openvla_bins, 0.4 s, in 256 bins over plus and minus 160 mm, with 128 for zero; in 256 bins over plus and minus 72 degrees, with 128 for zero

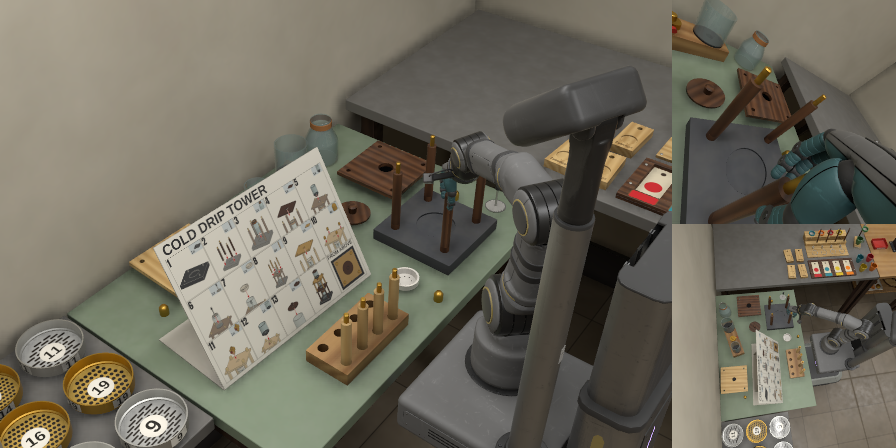R 231 -51 1743, 0 78 63, -4 -63 78, 27, tips 13 19 105, 20 58 105, 5 59 105. Base. Camera 1237, -1 -77 -63

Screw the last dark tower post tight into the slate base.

129 129 128 127 67 79 83 128 128 128 128 128 128 128 128 128 128 128 128
